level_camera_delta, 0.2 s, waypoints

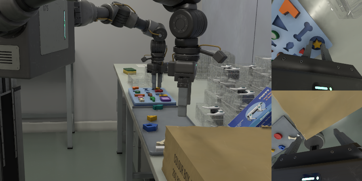R 130 248 926, 0 100 0, -22 0 -98, 110. L 118 408 1919, 0 100 0, 74 0 68, 29. Camera 452, 0 22 98, 100 -2 0

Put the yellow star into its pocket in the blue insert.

R500500500500500500500 L500502499500499500471
